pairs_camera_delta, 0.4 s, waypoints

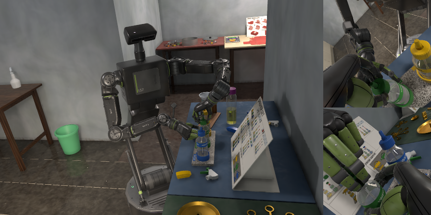R 219 129 1439, 96 17 20, 12 39 -91, 47, tips 16 13 125, 24 75 125, 7 75 125, -10 43 56, -22 42 51. L 219 71 1417, 12 91 41, 92 6 -40, 27, tips 18 -25 124, 23 -68 125, 5 -66 125, -10 -43 56, -22 -42 51. Base. Camera 1642, -11 -90 -41

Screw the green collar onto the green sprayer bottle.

R: position x=+0 y=+0 z=+0 rotation rx=+0.0 ry=-0.5 rz=-0.4 grip=-15 thumb thumb_x=+0 thumb_y=+23 thumb_z=-4 index index_x=-1 index_y=-11 index_z=-2 middle middle_x=-1 middle_y=-10 middle_z=-2 ring ring_x=+0 ring_y=+0 ring_z=+0 little little_x=+1 little_y=-1 little_z=+0 | L: position x=+0 y=+0 z=+1 rotation rx=+0.1 ry=+0.3 rz=+0.1 grip=+14 thumb thumb_x=-1 thumb_y=+9 thumb_z=+0 index index_x=+0 index_y=-10 index_z=+0 middle middle_x=-1 middle_y=-10 middle_z=+0 ring ring_x=+0 ring_y=+0 ring_z=+1 little little_x=+0 little_y=+1 little_z=+2 | base forward=+0 left=+0 turn_left=+0.0
